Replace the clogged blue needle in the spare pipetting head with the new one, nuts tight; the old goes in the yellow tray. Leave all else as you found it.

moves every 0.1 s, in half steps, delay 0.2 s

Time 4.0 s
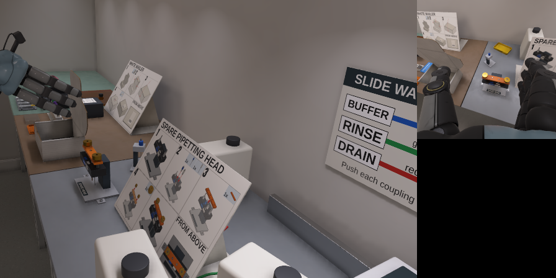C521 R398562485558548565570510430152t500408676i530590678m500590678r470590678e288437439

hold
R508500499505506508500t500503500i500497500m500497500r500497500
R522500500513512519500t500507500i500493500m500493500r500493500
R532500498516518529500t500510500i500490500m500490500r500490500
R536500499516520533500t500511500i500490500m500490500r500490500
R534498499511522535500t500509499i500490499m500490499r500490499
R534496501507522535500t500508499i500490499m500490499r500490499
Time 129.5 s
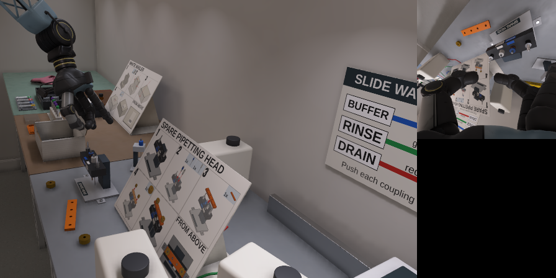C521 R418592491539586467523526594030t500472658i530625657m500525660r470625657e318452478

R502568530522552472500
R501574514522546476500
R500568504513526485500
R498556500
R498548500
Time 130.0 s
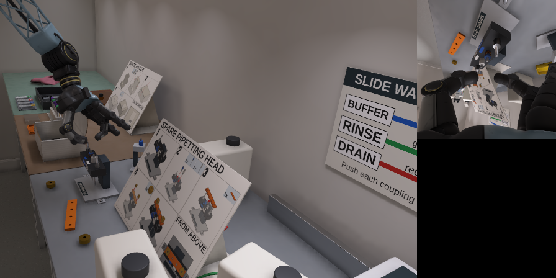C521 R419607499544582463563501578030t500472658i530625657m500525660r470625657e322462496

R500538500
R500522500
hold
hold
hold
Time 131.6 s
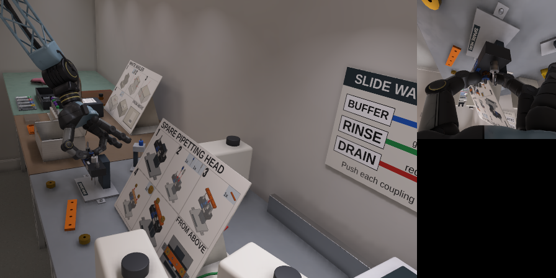C521 R419617499544582464563500577013t500479658i530625657m500515661r470625657e324466501

Rt500505497i500493506m500493495r500492506
Ri500493506m500494497r500491508
Rt500503499i500492506m500497499r500492506
Ri500492506r500492506
R498488500i500492505r500493505
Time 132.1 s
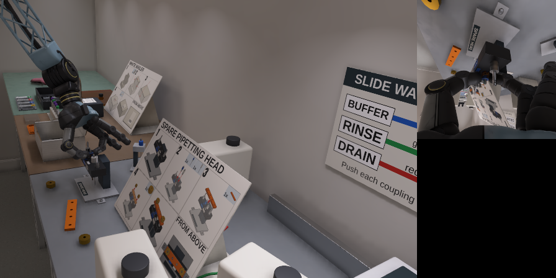C521 R419617499544582464563500577011t500479657i530619662m500514659r470618663e324467501

R500468500i500494504m500497499r500494504
R500444500i500495503
R500428500i500495503
R500422500r500498501
R500420498
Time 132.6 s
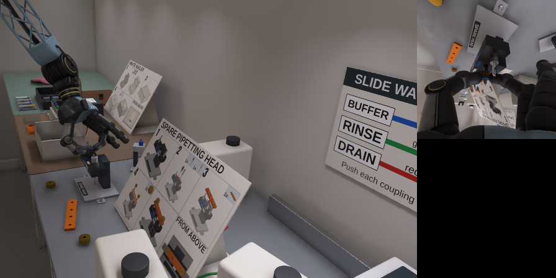C521 R419609499545582464563500578012t500479657i530608669m500514660r470608669e321461496

R510424503502504500500
R523430512504508498500r500498501
R550444526510512495500m500496498r500498501
R579462542519518491500
R602478552527522490500
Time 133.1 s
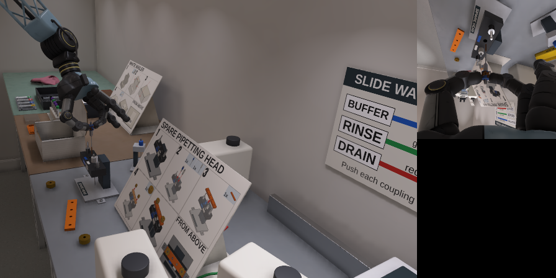C521 R422590501544582464566498575012t500479657i530605671m500514660r470606671e316455487

R612488557535522491500i500499501r500499501
R612492557541520491500t500503499i500496502m500495498r500496502
R612494557547518491500t500504498i500495503m500494497r500494503
R614498557551518492500i500495502m500493496
R614502555553518494500t500505498i500495502m500492496r500494503
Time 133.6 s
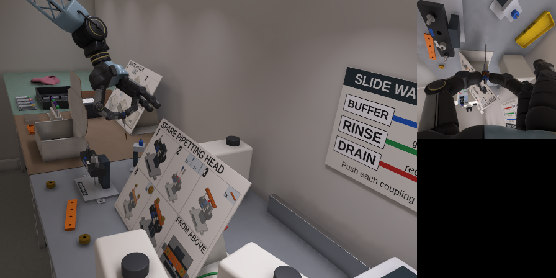C521 R447586514545587479577475558012t500479657i530603672m500514660r470603672e331462486

R612506555552518496500i500496502
R610516554554518498500t500506498i500496502r500496502e592554447
R608528554554518498500e596564445
R607542550554518500500
R597558547550518502500
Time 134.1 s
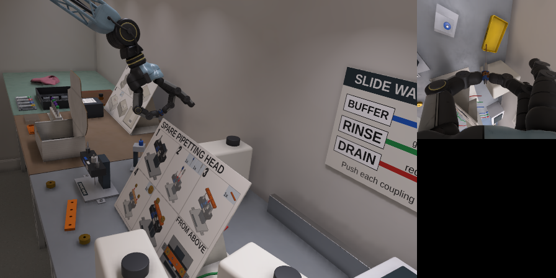C521 R475587529546588509584453529011t500480657i530596676m500514659r470596676e352475477

R587578543548520504500
R568594533542520505500
R548606524536520507500
R529600516528518506500
R513584509520516505500
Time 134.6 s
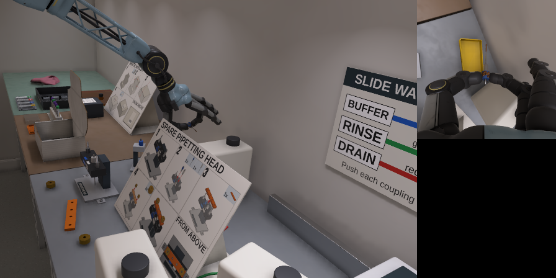C521 R495602538547582532587451498011t500480657i530595676m500514660r470595676e370494470

R504556502512510503500
R498528502t500504498i500499500m500493497r500499500
Rt500502499m500495498
R500500500500500500500i500504498m500496498r500504498
Ri500507497r500507497
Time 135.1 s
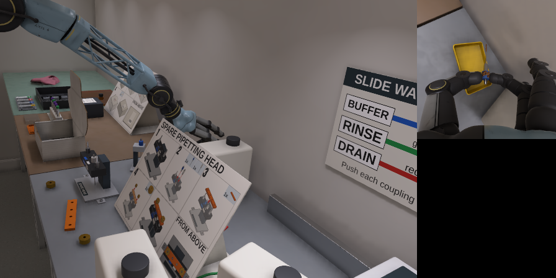C521 R500620541548579539588456481011t500480657i530594676m500514660r470594676e378507467

Ri500508496m500496498r500508496
R498502500i500506497r500506497
R494520500500502500500
R490538497500504500500
R488552497500506500500
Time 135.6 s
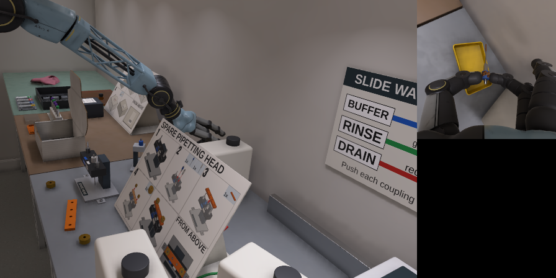C521 R499620541548579538588456481012t500480658i530602672m500514660r470603672e378507467

R490552497i500502499r500501499
R494546498
R500534498
R500518498
hold
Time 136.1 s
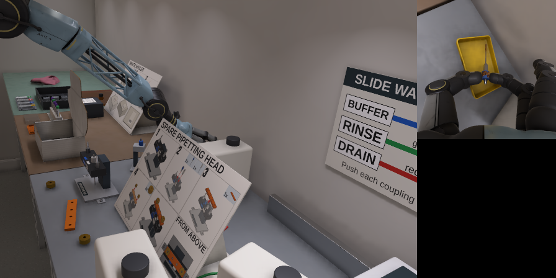C521 R497631540549579537587456479012t500480658i530604672m500514660r470604672e380511469

hold
hold
R500500500
Rt500501499m500498499
Rt500501500m500499500
Rt500499500m500501500
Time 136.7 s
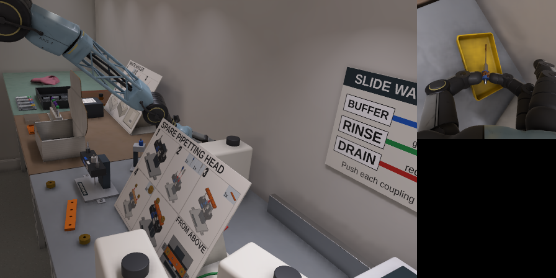C521 R498633540549579537587456479012t500479658i530605671m500515660r470604671e380513469

Rt500499500
Rt500498500m500501500
Rm500501500
Rt500494500i500501499m500506500r500501499
Rt500492500i500510493m500509500r500511494
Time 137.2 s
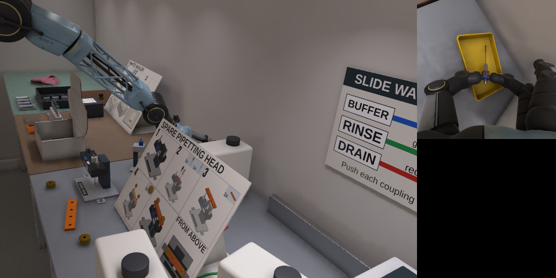C521 R498633540549579537587456479015t500478658i530605671m500516660r470604671e380513469

Rt500494500i500514490r500515490
Rt500498500i500515489r500515490
Ri500511492r500510492
hold
Ri500504497r500503497
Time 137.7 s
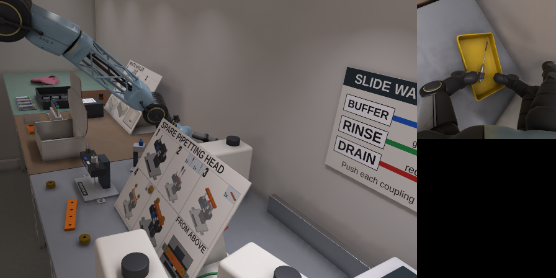C521 R498633540549579537587456479030t500472658i530620660m500525661r470621660e380513469

hold
hold
Rr500501499
hold
hold
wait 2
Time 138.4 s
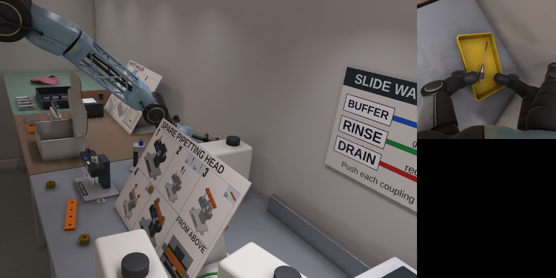C521 R498633540549579537587456479030t500472658i530624657m500525661r470624657e380513469

R500490500
R500476500
R500462500
R500458500
R500456500496496498500
R498452500490486493500
R492440499479470486500
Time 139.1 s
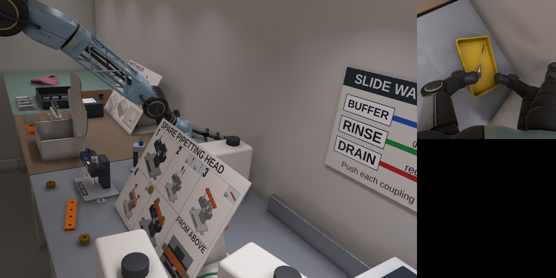C521 R498626540549579537587456479030t500472658i530624657m500525661r470624657e378507469

R486422499466450477500
R468410500452434468500
R446410500442426466500
R422428500436424465500
R406450501434424467500
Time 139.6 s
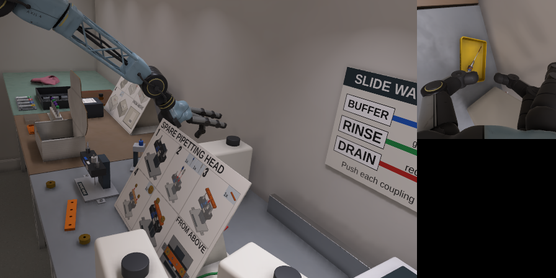C521 R495611540550580535580442517030t500472658i530624657m500525661r470624657e373497467

R394474500432424469500
R388490498432424473500
R388504498434424475500
R392516498436424477500
R410528499443432482500
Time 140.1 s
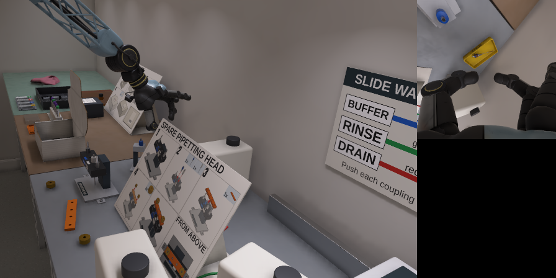C521 R471599540554581523527458587030t500472658i530624657m500525661r470624657e354476474

R436536501457446487500
R464534497472466494500
R486520497486484499500
hold
hold
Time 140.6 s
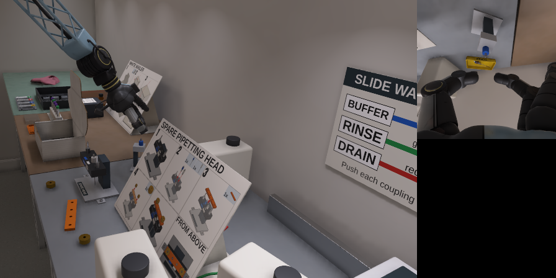C521 R452606539555582517472499596030t500472658i530624657m500525661r470624657e341469485

R500502500
hold
hold
R498520498
R496542498
R496556498
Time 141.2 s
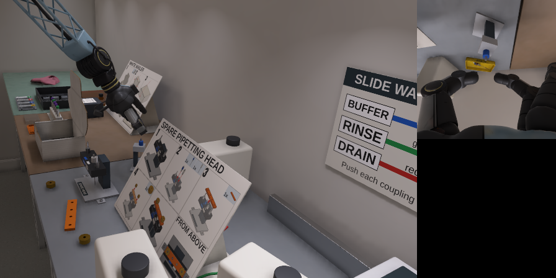C521 R452606539555582516471500596030t500472658i530624657m500525661r470624657e342470485

R498550500
R500542498
R500534500
R500520502
hold
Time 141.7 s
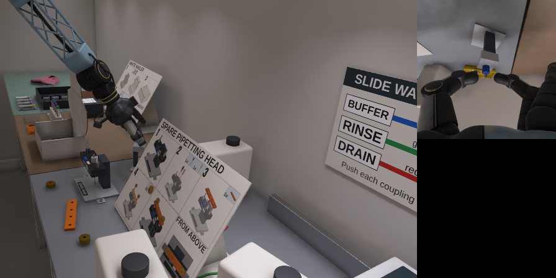C521 R451618539555582517471500596030t500472658i530624657m500525661r470624657e343476495

hold
hold
hold
hold
Rt500501501m500497500
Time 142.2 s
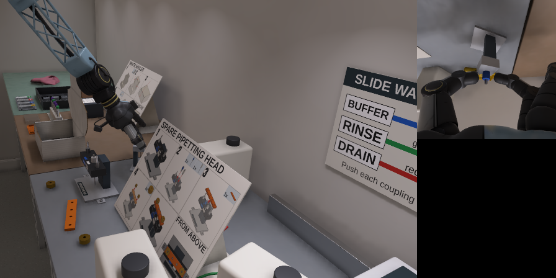C521 R451620539555582516471500596029t500473657i530624657m500525661r470624657e343477496

R498500500t500504501m500494500
hold
Rt500504500m500499499
R500500498t500503500
Rt500503500
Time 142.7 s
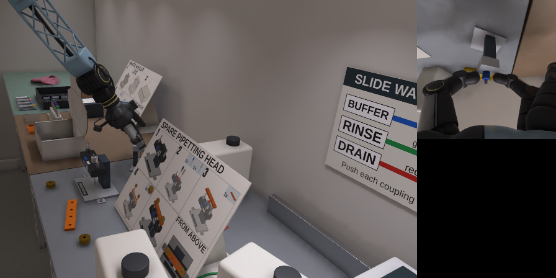C521 R451620539555582517471500596024t500475658i530624657m500523661r470624657e343477496

Rt500503500
Rt500503500
Rt500503500
Rt500503500
Rt500503500
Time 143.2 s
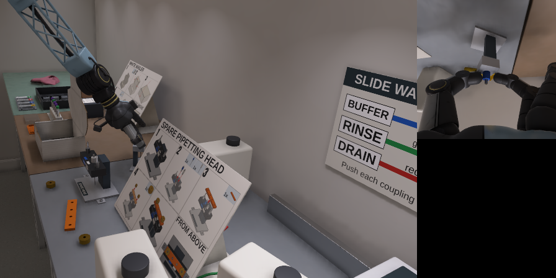C521 R451620539555582516471500596021t500480658i530624657m500524661r470624657e343477496

hold
Rt500499499m500496498
Rt500500499i500495504m500493497r500495504
Rt500502497i500493506m500490495r500493506
Rt500503498i500493506r500492506
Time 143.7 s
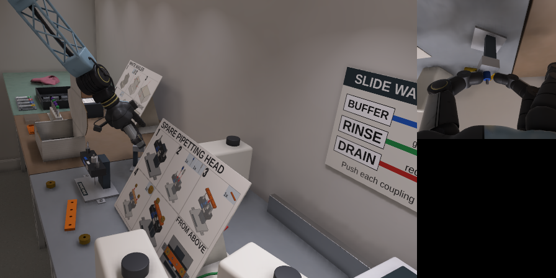C521 R451620539555582517471500596019t500481657i530623658m500524660r470624658e343477496

Ri500492506m500491496r500492506
Ri500492506r500492506
Ri500492506r500492505
Ri500492505r500492505
R500500500t500504499i500492505m500494498r500492505
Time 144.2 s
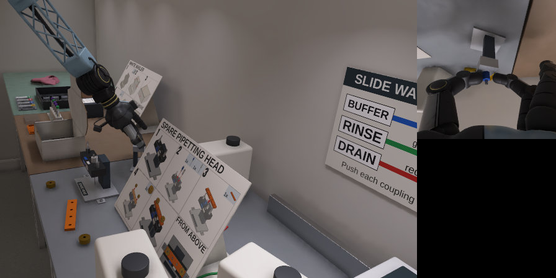C521 R451620539555582516471500596014t500481657i530612667m500519659r470611667e343477496

Rt500502500i500492504m500499500r500492505
R500488500m500501501r500493504
R500466500r500497502
R500444500i500501500m500498500r500501500
R500428500i500502499r500503498
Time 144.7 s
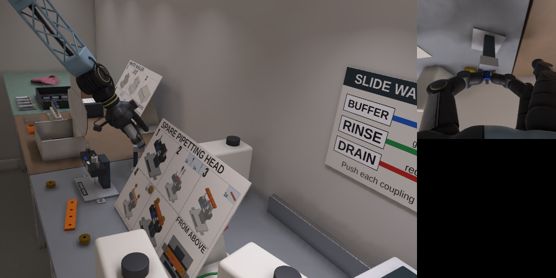C521 R451618539555582516471500596013t500482657i530602673m500518659r470601673e343476496

R500422500i500502499m500497499
R500420500t500502499r500502499
R498420498502504502500
R498416498506512502500m500497499
R491410485508524505500
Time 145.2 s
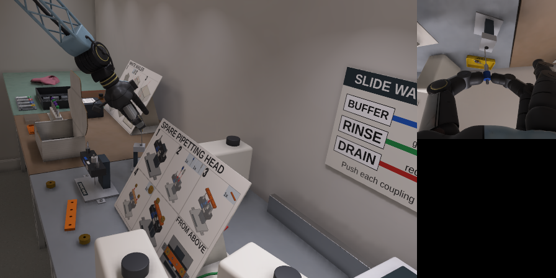C521 R451600539555582516471500596013t500482657i530604672m500518659r470604672e340467482

R476404468505538508500i500501499
R456412449501548510500
R441434427493554510500t500503499i500499501m500496498r500498501
R430464415487558507500i500495503m500495498r500497502
R427486406484560505500t500504499i500493504r500496502
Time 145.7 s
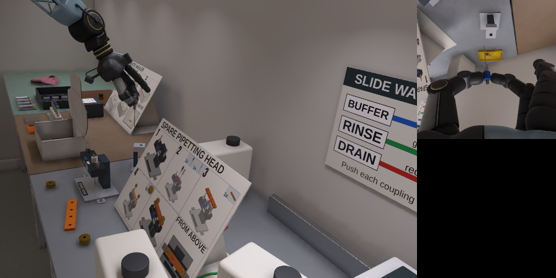C521 R445578531553584504500495600012t500482657i530604671m500518659r470605672e330457474

R425500406484560501500t500504498m500494497r500496502
R423510404486558495500t500505498i500496502m500493497
R430522413493552491500i500497501r500496502e471490512
R443538428499544490500i500497501e483496509
R464548449503532492500r500496501
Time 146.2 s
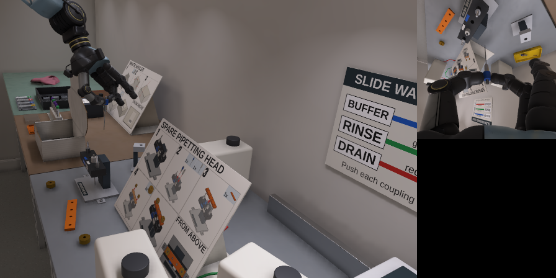C521 R424577506546583470551503586011t500483657i530597675m500518659r470599674e314450477

R482556477502518496500
R494552494
R498550498
R500538498t500503498i500499500m500495498r500499501
Rt500502499i500502499m500497499r500502500
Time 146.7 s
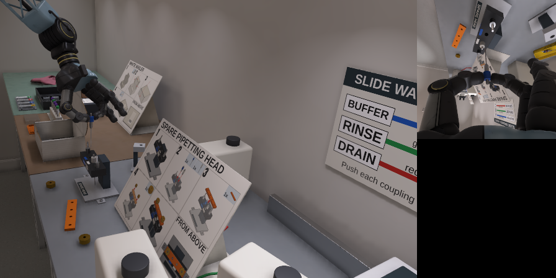C521 R419589499544582464563500577011t500483657i530595676m500518659r470595676e316453482

R500504500i500506497r500505498
Ri500508497r500507497
Ri500507497r500506497
R500500500
R496502498508500499500i500502498r500503498
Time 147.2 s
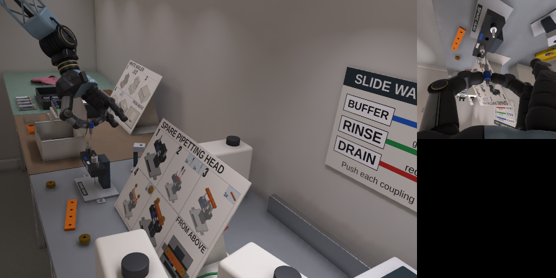C521 R419592499544582464563500578012t500483657i530602673m500518659r470601673e317454483

R494506498514500497500
R492508495514500497500
R494512496510500499500
R496518498506500498500i500501500
R498524498
